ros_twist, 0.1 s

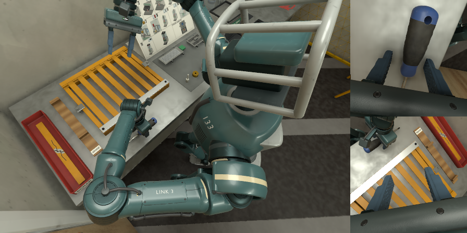R 435 -166 307, 17 54 -82, 85 34 40, 54. L 364 -6 15, -3 -4 -100, -78 62 0, 54. Base. Camera 213 295 743, 1 -47 -88, -99 -11 4

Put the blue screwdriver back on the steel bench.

right_twist: {linear: {x: 0.000, y: 0.000, z: 0.000}, angular: {x: 0.00, y: 0.00, z: 0.00}}
right_gripper: {position: 0.054}
left_twist: {linear: {x: 0.007, y: 0.007, z: 0.109}, angular: {x: 0.00, y: 0.00, z: 0.00}}
left_gripper: {position: 0.054}
cmd_vel: {linear: {x: 0.000, y: 0.000}, angular: {z: 0.00}}
